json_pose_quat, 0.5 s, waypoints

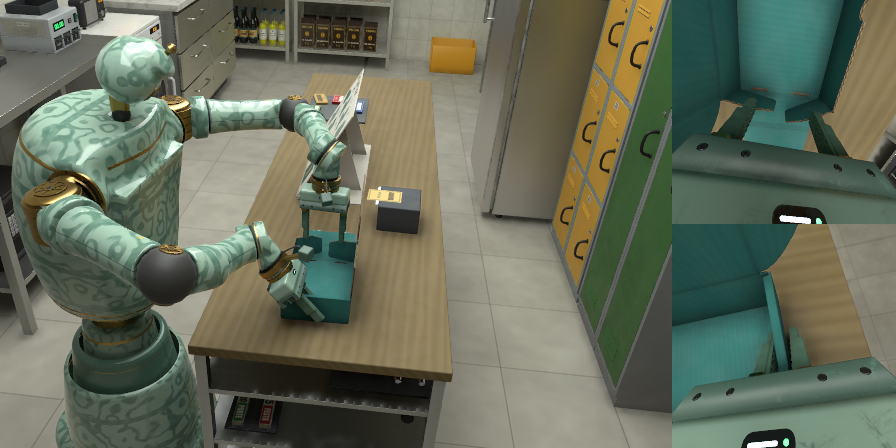R 556 -105 24, 66 2 -75, 11 -99 7, 16. L 512 122 73, 1 -7 -100, -100 -2 -1, 75. Base. Camera 776 -1086 858, -16 84 -52, 98 21 4
{"right": {"position": [0.556, -0.105, 0.024], "rotation": [0.011, 0.933, 0.063, 0.354], "gripper": 0.016}, "left": {"position": [0.512, 0.122, 0.073], "rotation": [0.022, 0.713, -0.700, 0.029], "gripper": 0.075}, "base": [0.000, 0.000, 0.000]}

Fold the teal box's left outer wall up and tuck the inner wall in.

{"right": {"position": [0.558, -0.106, 0.006], "rotation": [0.024, 0.927, 0.054, 0.370], "gripper": 0.015}, "left": {"position": [0.504, 0.175, 0.088], "rotation": [0.009, 0.719, -0.695, 0.013], "gripper": 0.019}}
